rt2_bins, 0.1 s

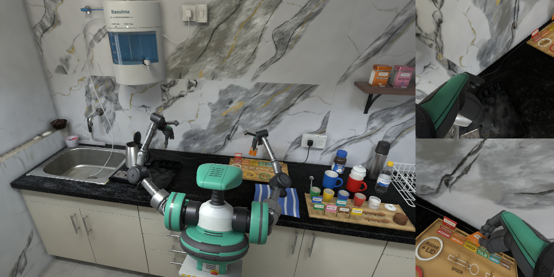R 776 -155 162, 14 14 -98, 99 -1 14, 1, tips 15 39 125, 24 55 125, 7 55 126, -10 42 57, -22 41 52. L 491 365 308, 0 0 -100, -100 0 0, 96, tips 15 12 123, 21 -106 124, 4 -106 125, -13 -107 122, -28 -104 102. Base. Camera -797 -144 1010, 88 18 -45, 20 -98 -1

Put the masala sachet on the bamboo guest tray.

0 135 136 119 128 128 128 255 128 128 128 128 128 128 128 128 128 128 128 128 128 128 128 128 128 128 128 128 128 0 128 128 128 128 128 128 128 128 128 128 128 128 128 128 128 128 128 128
